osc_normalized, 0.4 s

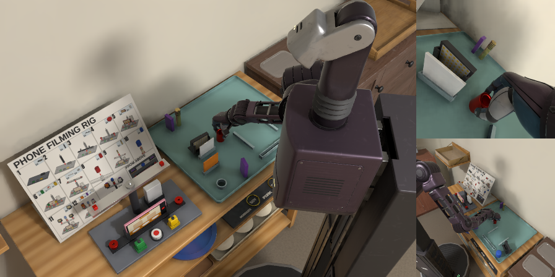R 287 -476 38, 0 1 -100, 76 -65 0, 14, tips 13 20 104, 14 57 105, 5 37 59, -9 34 53, -18 33 48. Base. Camera 188 528 1184, 9 -64 -76, -99 -13 -1

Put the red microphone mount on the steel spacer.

[-0.001, 0.002, 0.123, 0.000, 0.000, 0.000, 1.00, 0.000, 0.000, 0.000, 0.000, 0.000, 0.000, 0.000, 0.000, -0.018, 0.000, 0.000, -0.008, 0.002, 0.002, -0.017, 0.000, 0.000, 0.000]
